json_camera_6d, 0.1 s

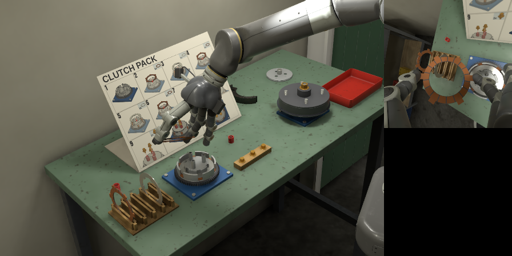R -42 22 1292, -52 79 33, 54 0 84, 107, tips 0 -69 176, 30 114 166, 0 62 178, -30 113 165. Base. Camera 897, -7 -83 -55
{"arm": {"position": [-0.042, 0.022, 1.292], "rotation": [-0.663, -0.616, 0.426, 0.539, 0.003, 0.843], "gripper": 0.107, "thumb": [0.000, -0.069, 0.176], "index": [0.030, 0.114, 0.166], "middle": [0.000, 0.062, 0.178], "ring": [-0.030, 0.113, 0.165]}, "base": [0.000, 0.000, 0.000]}

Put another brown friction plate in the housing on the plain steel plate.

{"arm": {"position": [-0.023, 0.025, 1.313], "rotation": [-0.755, -0.633, 0.169, 0.344, -0.165, 0.924], "gripper": 0.092, "thumb": [0.000, -0.065, 0.176], "index": [0.030, 0.113, 0.166], "middle": [0.000, 0.057, 0.178], "ring": [-0.030, 0.113, 0.165]}, "base": [0.000, 0.000, 0.000]}
